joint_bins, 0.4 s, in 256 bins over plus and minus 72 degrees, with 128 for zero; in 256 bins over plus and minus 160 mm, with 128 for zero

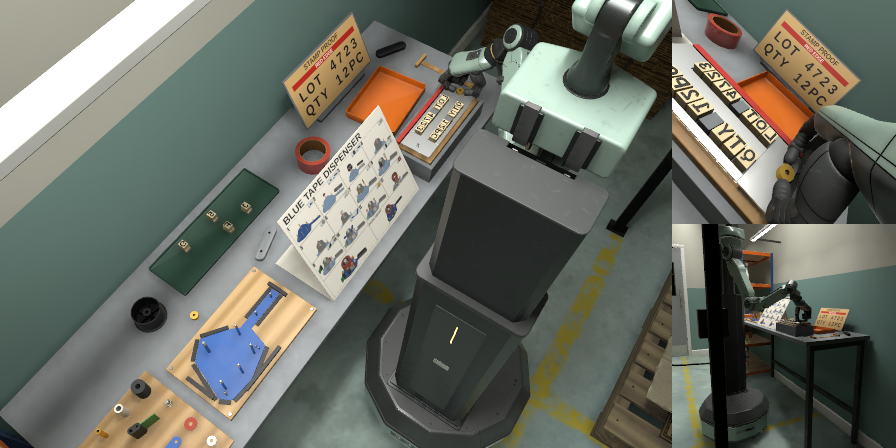R joints -28 22 93 36 -101 -64, 490 355 938, 1 0 -100, -22 98 0, 11, tips 22 35 128, 24 77 129, 8 52 87, -14 48 78. Torso joints 707. Base. Camera -706 -65 2296, 40 30 -87, 57 -82 -2

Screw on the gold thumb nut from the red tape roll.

128 131 124 130 124 121 14 128 131 128 128 125 128 128 129 127 128 128 128 128 128 128 128
